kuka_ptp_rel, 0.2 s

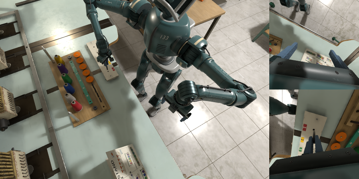R joints 101 60 -124 128 -101 68 -37, 340 -244 125, 0 -1 -100, 97 26 0, 8. L joints 124 75 -98 112 109 -110 40, 362 359 385, 0 0 -100, 0 100 0, 110. Torso joints 473. Base. Camera 673 399 1068, -33 -32 -89, -74 68 3

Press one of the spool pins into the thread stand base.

R: PTP_REL {A1 -0.66, A2 -0.19, A3 -0.17, A4 -0.45, A5 -0.33, A6 -0.58, A7 -0.12}
R: GRIP(0.0)
